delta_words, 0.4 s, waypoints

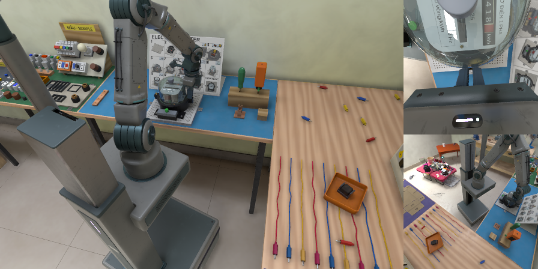R -98 739 976, -13 99 3, 25 0 97, 8. Base. Camera 824, -4 72 69, 100 6 0

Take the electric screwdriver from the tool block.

R right 1 up 5 open 12 B500500500
